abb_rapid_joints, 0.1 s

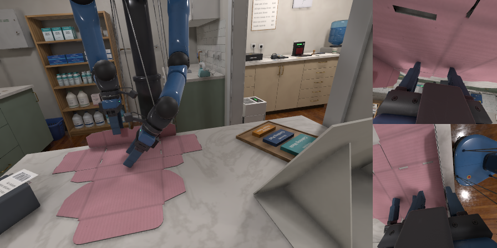R joints -18 -4 111 -2 -102 108, 407 -114 82, 9 0 -100, -100 0 -9, 50. L joints -16 21 56 44 -69 93, 529 -66 21, 1 -68 -73, 100 1 0, 66. Torso joints 831. Base. Camera 1106 72 378, -91 11 -41, 16 98 -8
T_ROB_R: MoveAbsJ [-18.2,-4.2,110.6,-1.7,-101.6,107.8], vmax, fine, tool0;
T_ROB_R: g_MoveTo 50.1;
T_ROB_L: MoveAbsJ [-16.2,21.4,55.9,44.1,-69.3,93.4], vmax, fine, tool0;
T_ROB_L: g_MoveTo 65.7;
Set_torso [830.6];
Set_base [0.0,0.0,0.0];

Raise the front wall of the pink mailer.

T_ROB_R: MoveAbsJ [-18.9,-6.2,112.4,-1.6,-101.8,108.6], vmax, fine, tool0;
T_ROB_L: MoveAbsJ [-16.5,21.8,53.7,43.7,-68.4,92.4], vmax, fine, tool0;
T_ROB_L: g_MoveTo 66.0;
Set_base [0.1,0.1,0.0];
